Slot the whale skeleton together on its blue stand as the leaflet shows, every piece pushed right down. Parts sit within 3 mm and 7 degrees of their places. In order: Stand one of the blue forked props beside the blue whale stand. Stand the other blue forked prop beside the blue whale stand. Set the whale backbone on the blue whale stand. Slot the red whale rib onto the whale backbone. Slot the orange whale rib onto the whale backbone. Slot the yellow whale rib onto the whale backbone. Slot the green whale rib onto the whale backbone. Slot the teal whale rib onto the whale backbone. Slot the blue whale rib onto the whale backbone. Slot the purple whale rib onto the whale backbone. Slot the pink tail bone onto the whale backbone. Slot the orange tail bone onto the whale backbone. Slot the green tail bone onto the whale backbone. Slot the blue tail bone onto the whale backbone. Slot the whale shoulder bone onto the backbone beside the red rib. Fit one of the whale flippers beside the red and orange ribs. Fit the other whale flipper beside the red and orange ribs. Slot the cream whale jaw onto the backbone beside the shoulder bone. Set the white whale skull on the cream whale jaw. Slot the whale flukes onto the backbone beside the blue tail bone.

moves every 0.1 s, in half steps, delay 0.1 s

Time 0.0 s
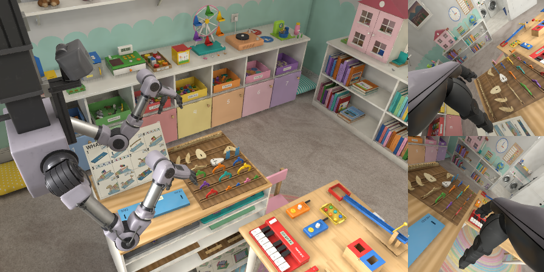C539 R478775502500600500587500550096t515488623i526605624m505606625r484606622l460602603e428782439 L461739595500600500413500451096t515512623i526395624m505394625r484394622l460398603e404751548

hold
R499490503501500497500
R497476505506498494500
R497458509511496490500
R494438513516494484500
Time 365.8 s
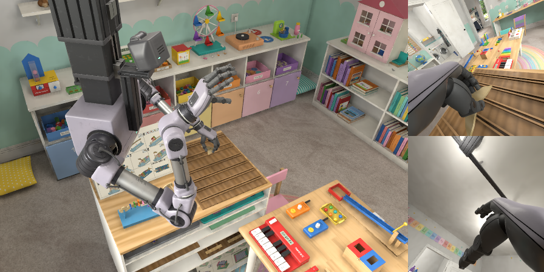C539 R518629469594496533497400498096t515488623i526605624m505606625r484606622l460602603e484733431 L510802587509597480404513523024t515474624i522436625m505434625r488457555l472460550e418730640

B450457501
B448455501
B447455500
B445454500
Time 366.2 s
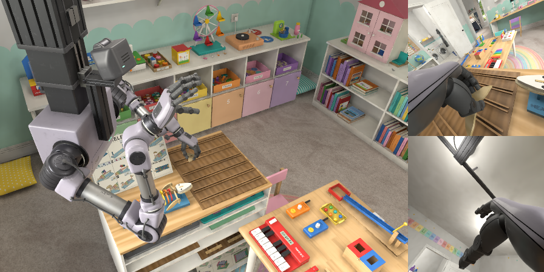C539 R496629456594497533497400498096t515488623i526605624m505606625r484606622l460602603e459733417 L488802574509597479404513523024t515474624i522436625m505434625r488457555l472460550e393730625

B446455500
B446454500
B448455500
B448456501
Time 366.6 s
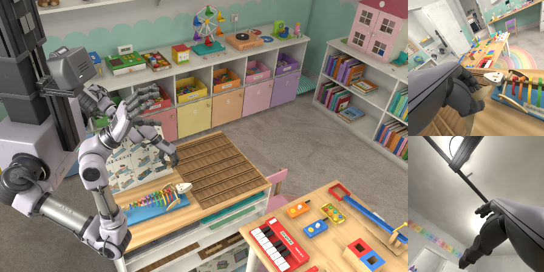C539 R465629439594496533497400498096t515488623i526605624m505606625r484606622l460602603e432733401 L457802557509598480404514523024t515474624i522436625m505434625r488457555l472460550e365730610

B450458501
B452459500
B455462500
B458465500
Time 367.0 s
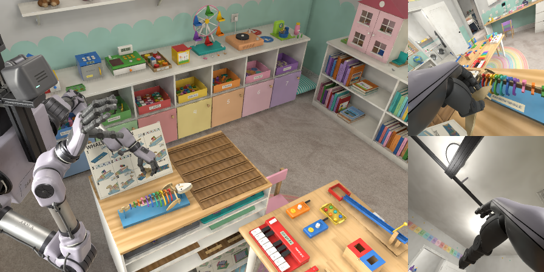C539 R441629424594496533497400498096t515488623i526605624m505606625r484606622l460602603e407733386 L433802542509597480404514523024t515474624i522436625m505434625r488457555l472460550e340730595

B463469500
B467472500
B472476500
B477480500
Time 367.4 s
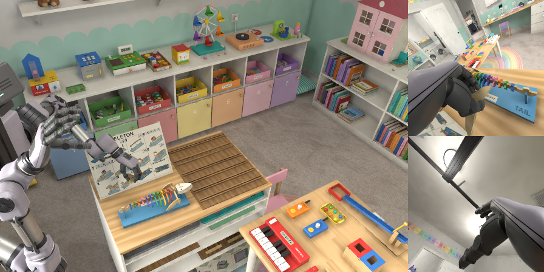C539 R422629414594497533497400498096t515488623i526605624m505606625r484606622l460602603e388733375 L414802532509597480404513523024t515474624i522436625m505434625r488457555l472460550e321730584

B481484500
B487489500
B492493500
hold
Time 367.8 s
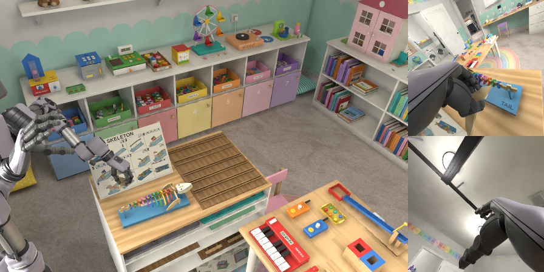C539 R414629409594497533497400498096t515488623i526605624m505606625r484606622l460602603e378733370 L406802527509598480404513523024t515474624i522436625m505434625r488457555l472460550e311730578

hold
hold
hold
hold
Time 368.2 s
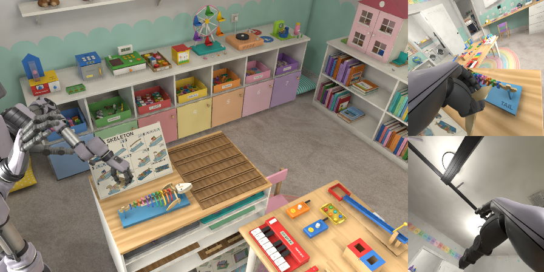C539 R414629409594496533497400498096t515488623i526605624m505606625r484606622l460602603e378733369 L406802527509597480404514523024t515474624i522436625m505434625r488457555l472460550e310730578

hold
L499500498
L498502488497500497500
L498502473492500496500
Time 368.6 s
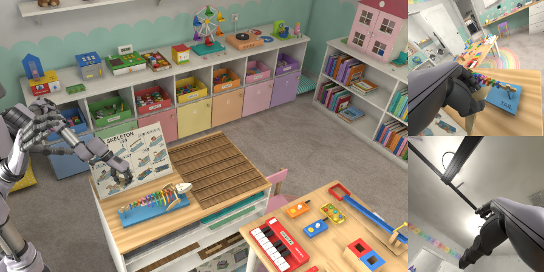C539 R414629409594496533497400498096t515488623i526605624m505606625r484606622l460602603e378733369 L406802526509597479404514523024t515474624i522436625m505434625r488457555l472460550e310730577

L496506455489500493500
L497510440486500490500
L499516425484502490500
L503520419484504490500
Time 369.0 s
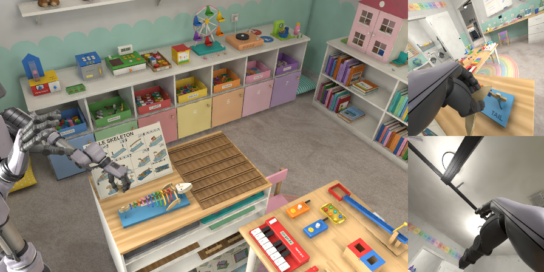C539 R414629409594496533497400498096t515488623i526605624m505606625r484606622l460602603e378733369 L405804515515594471405522521024t515474624i522436625m505434625r488457555l472460550e302745566

L508522426487504492500t500488497m500505498
L508522439490504495500t501486497i500507499m500506498
L505522465493502498500t501485496i499508498
L502522487
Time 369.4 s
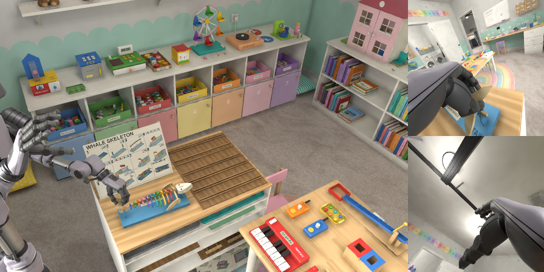C539 R414629409594496533497400498096t515488623i526605624m505606625r484606622l460602603e378733369 L407808500519590462407529522024t515473624i522435625m505434625r488457555l472460550e296763543

L498516501t501486497m500507498
Lt501489497i500507498m500506498
hold
hold
Lm500505498
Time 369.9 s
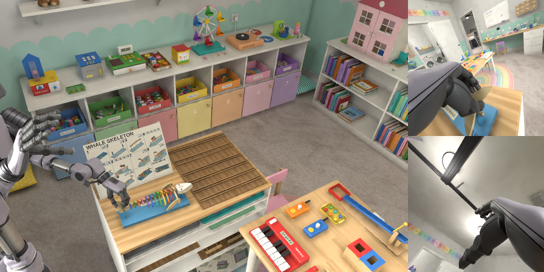C539 R414629409594496533497400498096t515488623i526605624m505606625r484606622l460602603e377733369 L407811499519590461407529521024t514474624i522436625m505434625r488457555l472460550e296765539

hold
hold
L503500501
hold
hold
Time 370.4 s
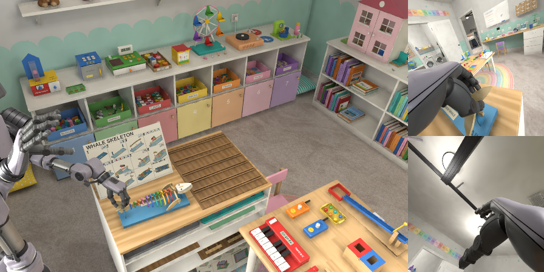C539 R414629409594496533497400498096t515488623i526605624m505606625r484606622l460602603e377733369 L407811499519590461407528521024t514474624i522436625m505434625r488457555l472460550e296765540

hold
L500500500500498500500
L500502500500496500500
L500502500498494501500t502488498
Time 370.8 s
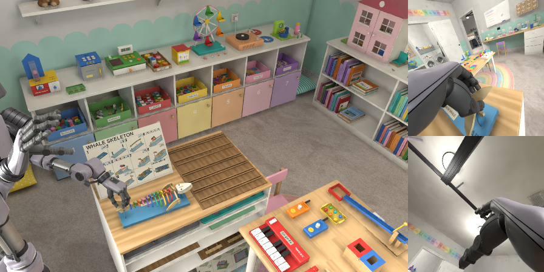C539 R414629409594496533497400498096t515488623i526605624m505606625r484606622l460602603e377733369 L407811499519590461406529520024t514474624i522436625m505434625r488457555l472460550e296765539

L500502500498492501500
L501502502499492503500
L500502500499492503500
L500502500500494500500
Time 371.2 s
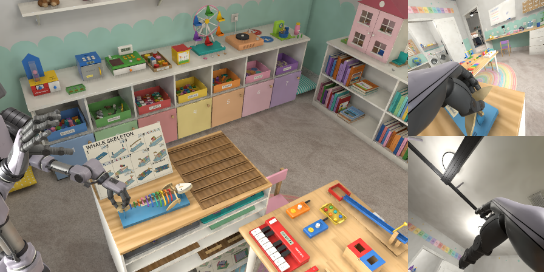C539 R414629409594496533497400498096t515488623i526605624m505606625r484606622l460602603e377733369 L407812499520590461405527515024t515474624i522436625m505434625r488457555l472460550e295766537

L500504500500494500500
L500510500
L500514500
L500514500
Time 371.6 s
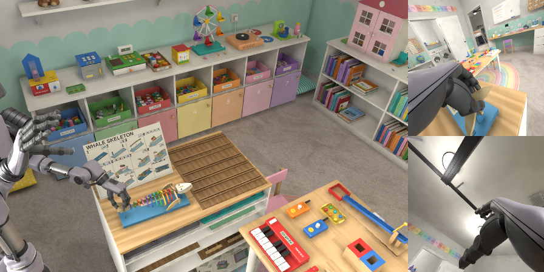C539 R414629409594496533497400498096t515488623i526605624m505606625r484606622l460602603e377733369 L407813499521590462405527512024t515474624i522436625m505434625r488457555l472460550e294767534

L502510499
L501506497
L501500496
L503500495
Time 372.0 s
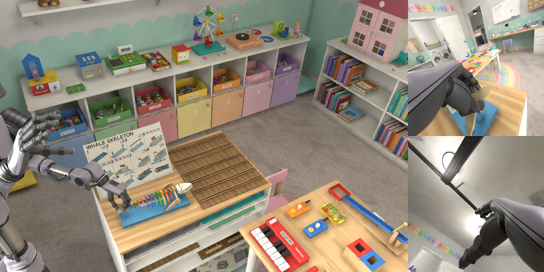C539 R414629409594496533497400498096t515488623i526605624m505606625r484606622l460602603e377733369 L408815499521590462405527512024t515474624i522436625m505434625r488457555l472460550e294768533

L504500494503500501500
L504502494513500506500
L506504492525500511500
L503506491530500515500t502487497m500505499
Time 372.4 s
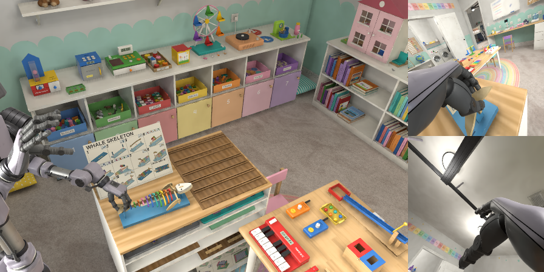C539 R414629409594496533497400498096t515488623i526605624m505606625r484606622l460602603e377733369 L408816498518593468404524513024t515474624i522436625m505434625r488457555l472460550e295770529

L503506491530500515500t502487496
L504506492530500515500t502485495i499508498
L504508494530500514500t502483495m500507498
L503508495525500511500i499509497
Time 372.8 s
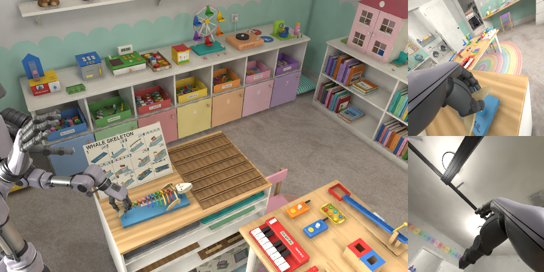C539 R414629409594496533497400498096t515488623i526605624m505606625r484606622l460602603e377733369 L409817497508599490402509517024t515473624i522435625m505434626r488457555l472460550e300775513

L499506496518500509500i499510497m500508497
L499504498510500505500t502486497i499509498m500507498
Lt502489497i500507498m500505498
L500500500
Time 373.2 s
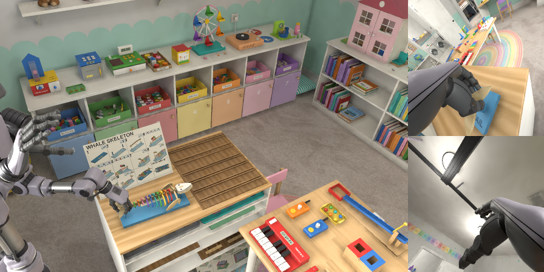C539 R414629409594496533497400498096t515488623i526605624m505606625r484606622l460602603e377733369 L409818497502600501402502517024t515473624i522436626m505434626r488457555l472460550e303777502

Lt501488497
hold
hold
L500504500501504502500
L498508501501506502500
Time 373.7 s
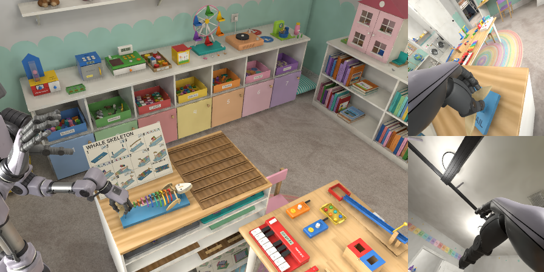C539 R414629409594496533497400498096t515488623i526605624m505606625r484606622l460602603e377733369 L408818497502600501402502518024t516474624i522436625m505434625r488457555l472460550e303777502

L498508501500504500500
L498508501
L500506500
hold
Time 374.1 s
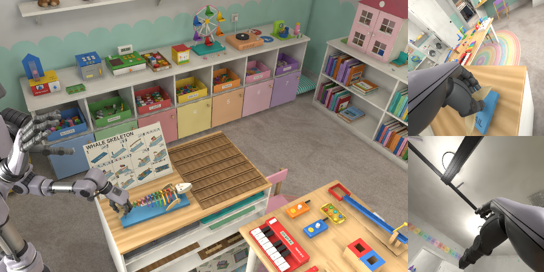C539 R414629409594496533497400498096t515488623i526605624m505606625r484606622l460602603e377733369 L408820497502600501402501520024t515474624i522436625m505434625r488457555l472460550e303777503

hold
hold
Lt500494499i500503499m500502499
Lt500501500i500501500m500501500
Li500499500m500499500
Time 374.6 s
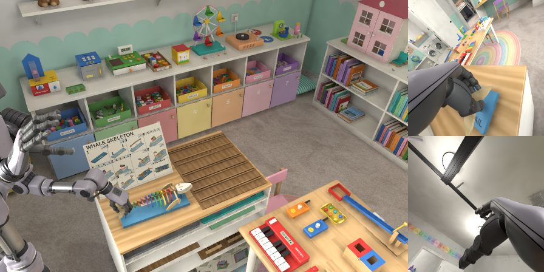C539 R414629409594496533497400498096t515488623i526605624m505606625r484606622l460602603e377733369 L408820497502600501402502520025t515474624i522435625m505434625r488457555l472460550e304777503

hold
Lt500501500i500499500m500499500
Li500499500m500499500
Lt500504500i500496500m500496500
hold
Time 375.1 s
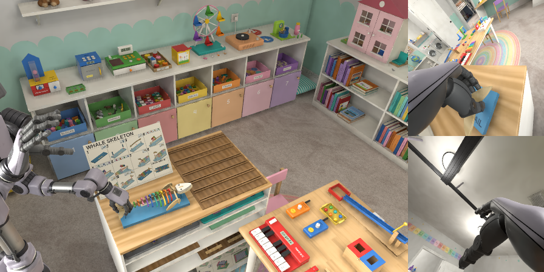C539 R414629409594496533497400498096t515488623i526605624m505606625r484606622l460602603e377733369 L408820497502600501402502520028t515476624i522434625m505432625r488457555l472460550e304777503

Lt500502500i500496500m500496500r500501502l500501502
Li500497500m500498500r500502506l500501504
L500492500r500503506l500501504
L500476500r500502507l500501505
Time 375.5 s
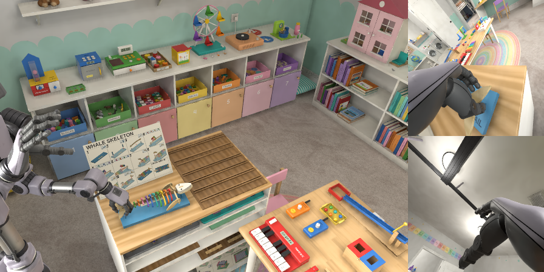C539 R414629409594496533497400498096t515488623i526605624m505606625r484606622l460602603e377733369 L408820497502600501402502520035t515479624i523429626m505428625r488458558l472461552e303777503

L500456500r500501505l500501504
L502436499l500501504
L502426499
L500424500r500500501
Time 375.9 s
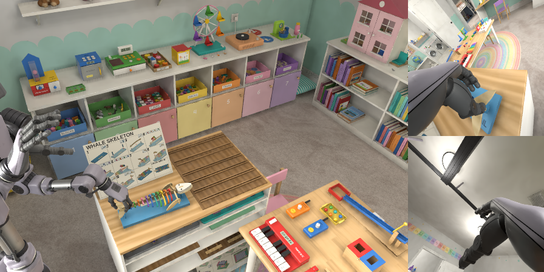C539 R414629409594496533497400498096t515488623i526605624m505606625r484606622l460602603e377733369 L408811497502600501402502520036t515479624i523428626m505427625r489460565l473462558e305777503

L500434500l500500501
L500452500
L500472500
hold
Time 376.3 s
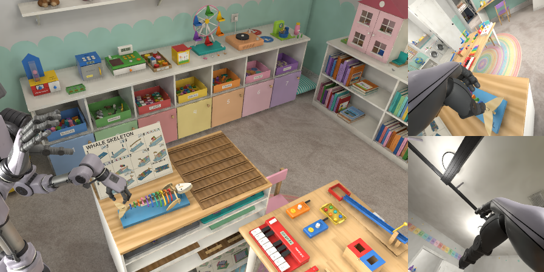C539 R414629409594496533497400498096t515488623i526605624m505606625r484606622l460602603e377733369 L408797497502600501402502520036t515479624i523428626m505427625r489460566l473462559e309778502

hold
hold
L500500500
hold
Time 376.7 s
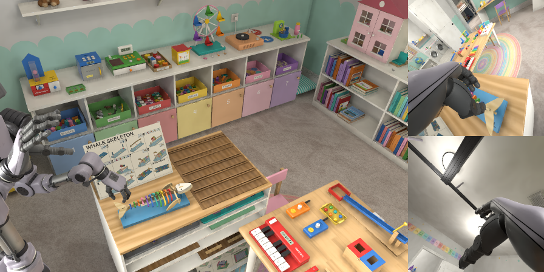C539 R414629409594496533497400498096t515488623i526605624m505606625r484606622l460602603e377733369 L408796497502600501402502520036t515479624i523428626m505427625r489460566l473462560e310778502

hold
hold
hold
hold
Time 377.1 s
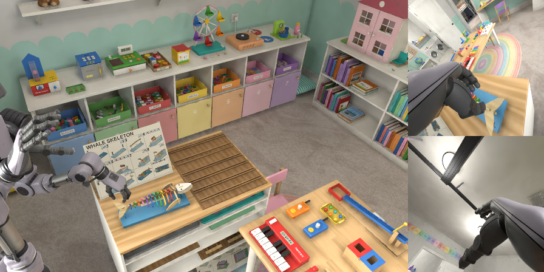C539 R414629409594496533497400498096t515488623i526605624m505606625r484606622l460602603e377733369 L408796497502600501402502520036t515479624i523428626m505427625r489460566l473462560e310778502

hold
hold
hold
hold
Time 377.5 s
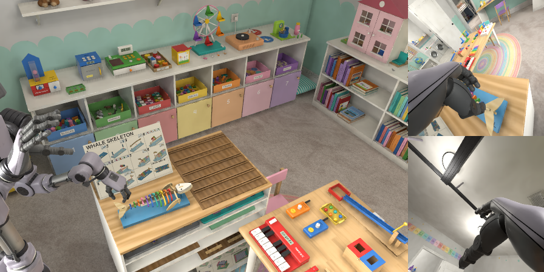C539 R414629409594496533497400498096t515488623i526605624m505606625r484606622l460602603e377733369 L408796497502600501402502520036t515479624i523428626m505427625r489460566l473462560e310778502

done
